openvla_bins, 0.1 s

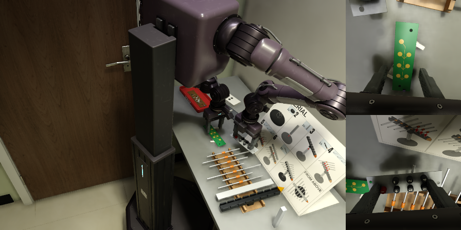R 306 110 1290, -3 74 67, 60 55 -58, 85. L 194 61 1402, -2 74 67, -91 27 -33, 57. Base. Camera 1025, 3 -74 -67

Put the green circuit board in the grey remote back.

128 128 128 128 128 128 190 128 132 132 128 128 128 132 128 128 128
